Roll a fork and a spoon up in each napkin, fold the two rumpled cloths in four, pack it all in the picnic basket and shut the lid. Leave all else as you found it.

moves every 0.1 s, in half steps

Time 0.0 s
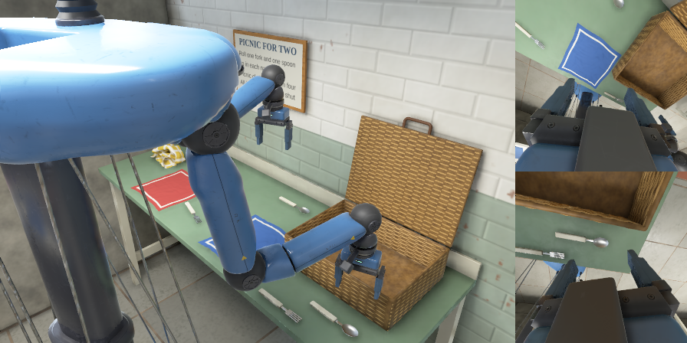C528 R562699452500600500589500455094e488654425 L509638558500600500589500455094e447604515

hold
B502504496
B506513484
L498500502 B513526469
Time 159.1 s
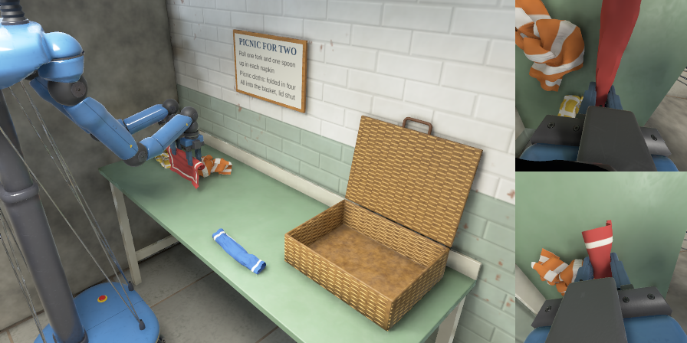C528 R421703658500600500425500434034e377658593 L395703687500600500425500433021e324658654

hold
B500498500
B501494500
B502487500
B503480500
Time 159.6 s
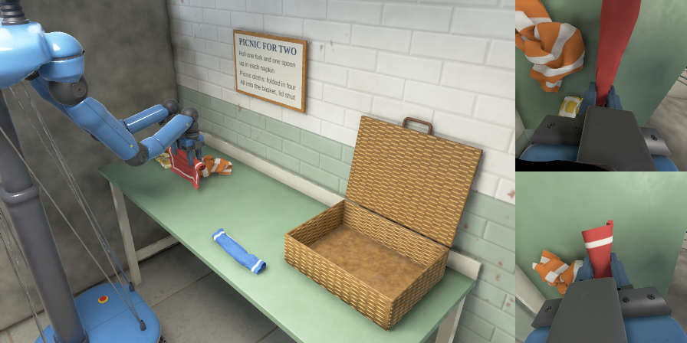C528 R423703657500600500425500434034e379658591 L397703685500600500425500433021e326658652

B504472500
B506464500
B507457500
B508452500
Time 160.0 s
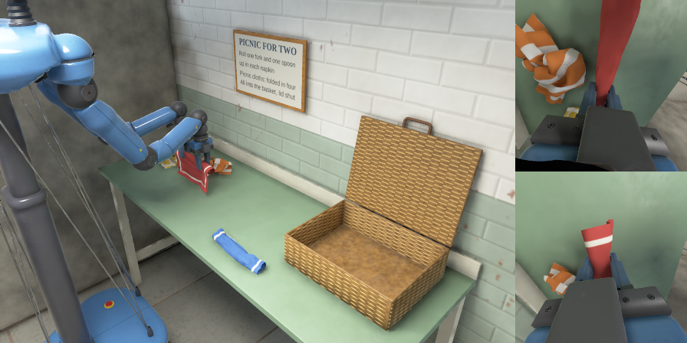C528 R435703647500600500425500434034e391658581 L409703675500600500425500433021e338658642

B508447500
B509443500
R500500498 B509439500
B510435500
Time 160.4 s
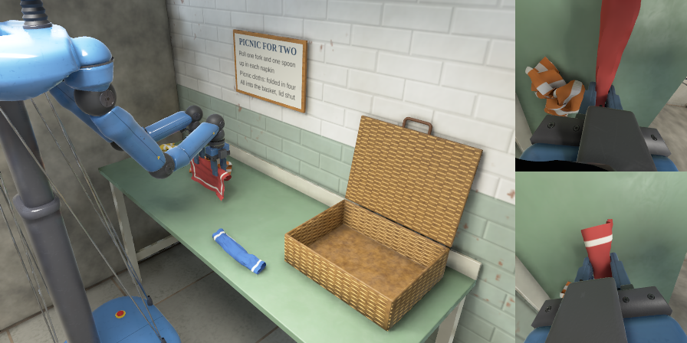C528 R455703630500600500425500434034e411658564 L429703659500600500425500433021e358658626

B510433500
B511432500
B511432500
B510433500
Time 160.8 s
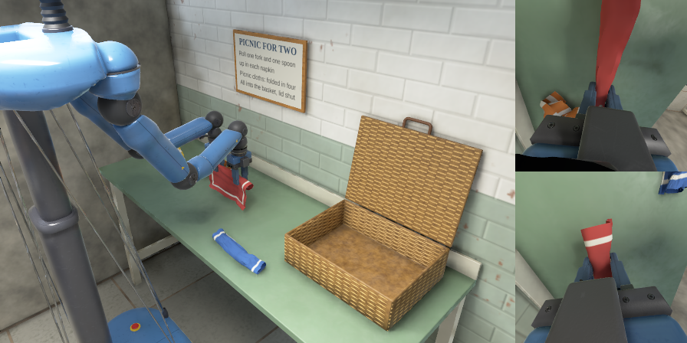C528 R479703610500600500425500434034e435658545 L453703639500600501425500433021e381658606

B510434500
B510436500
B510440501
B509444500
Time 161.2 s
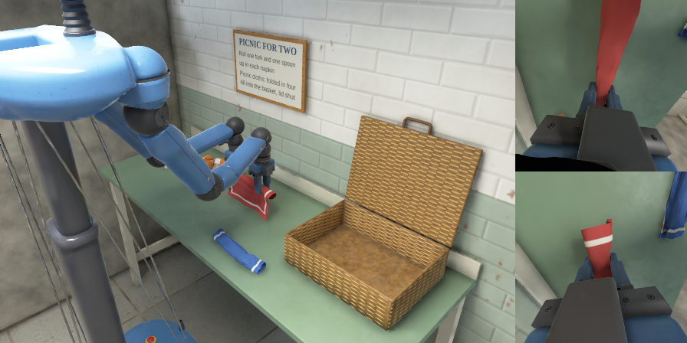C528 R501703592500600500425500434034e457658526 L475703620500600501425500433021e404658587

B508449500
B507454500
B506460500
B505467500
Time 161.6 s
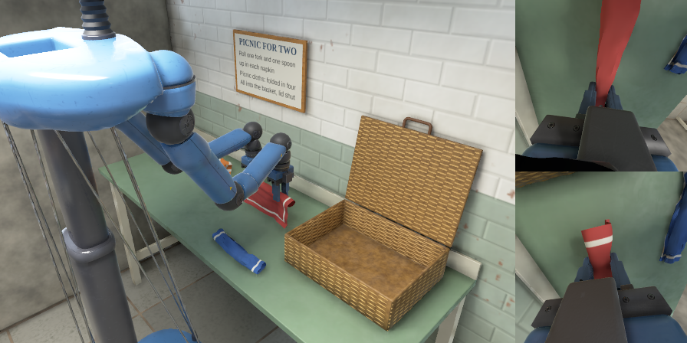C528 R516703579500600500425500434034e474658513 L490703608500600501425500433021e420658574

B504474500
B503482500
B501489500
hold
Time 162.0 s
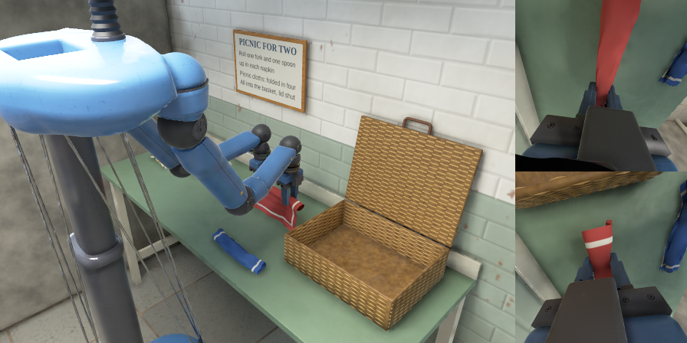C528 R524703572500600500425500434034e480658507 L499703601500600501425500433021e427658568

hold
hold
hold
hold
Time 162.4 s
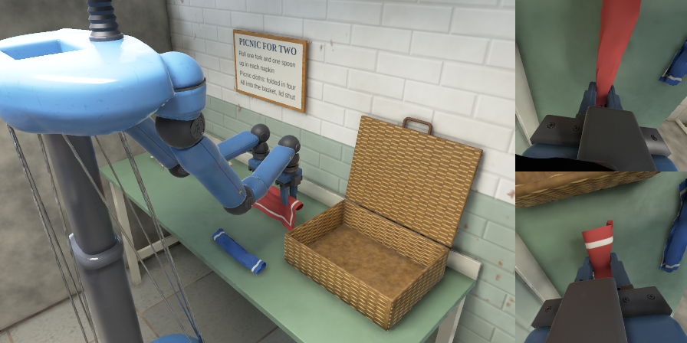C528 R523703573500600500425500434034e480658507 L498703601500600500425500433021e427658568

hold
hold
hold
hold
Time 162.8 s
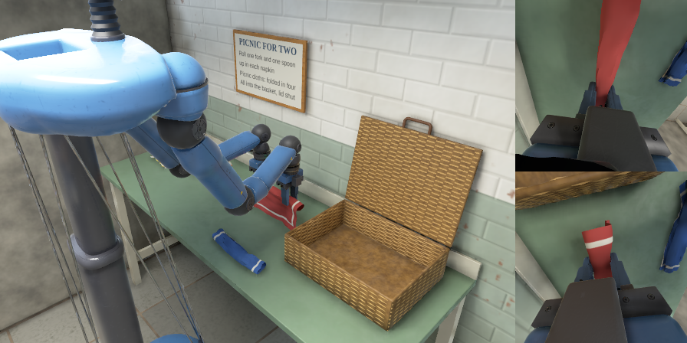C528 R524703572500600500425500434034e480658507 L499703601500600500425500433021e427658568

hold
R498502500 L498502500
R498508498 L498508498
R499514496 L498514498
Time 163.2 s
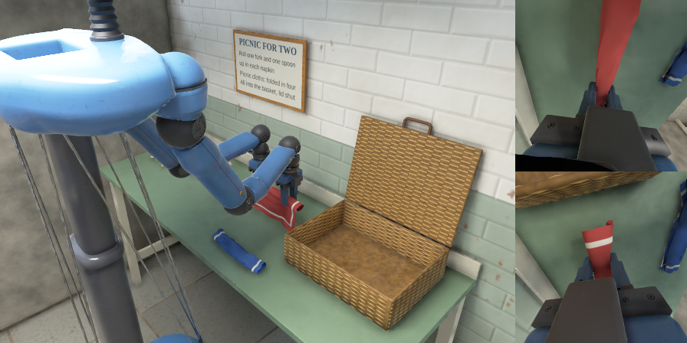C528 R524704572500600500425500434034e480659507 L498704601500600500425500433021e426658568

R497518495 L497518495
R493522495 L493522493
R489524492500498500500 L489526492
R486524488 L487526490
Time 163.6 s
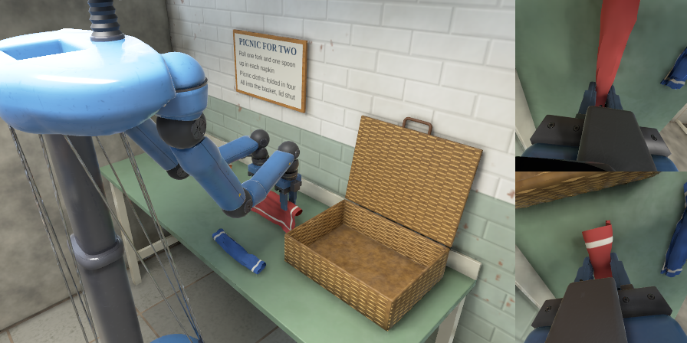C528 R523708571500600500425500434034e479660505 L497708600500600501425500433021e424660567

R484522486 L486522486
R482522485 L484520484
R482522483 L482520483
R482520483 L482520483
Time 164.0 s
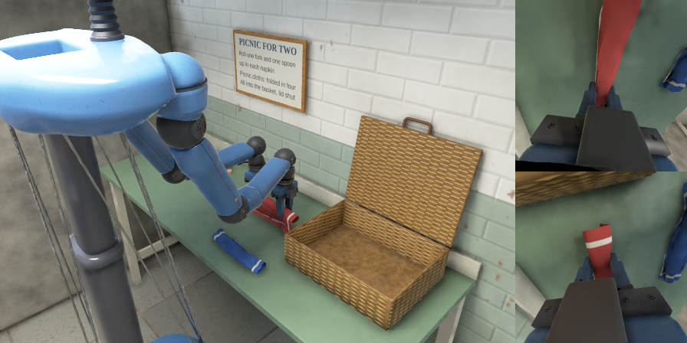C528 R519714568500600500426500433034e476663501 L493714596500600501425501433021e420662564

R480520485 L482520485
R480520485 L482520485
R480520483 L482520483
R482520483 L482520483
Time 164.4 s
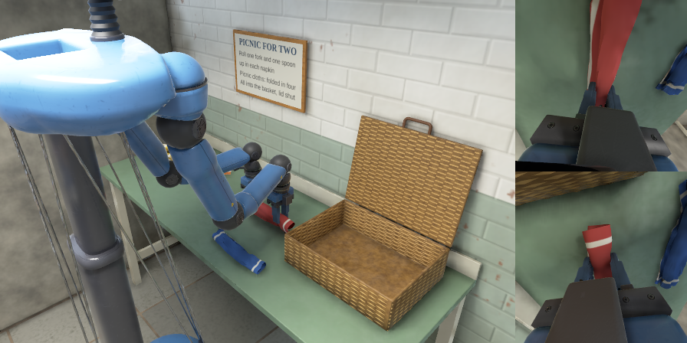C528 R515719564500600500426500433034e472665496 L489719593500600501425501433021e416665561

R482520483 L482520483
R482520483 L482520483
R482520485 L482520485
R482520485 L482520485
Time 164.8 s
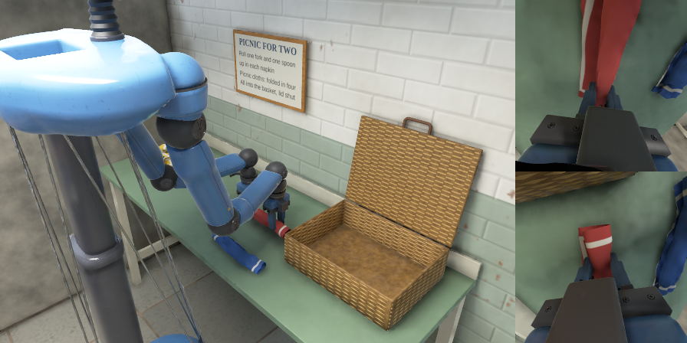C528 R511723561500600500426500433034e469667492 L486723590500600501425501433021e411667559

R480520483 L480522483
R480520483 L482520483
R482522483 L482520483
R482520485 L482518485
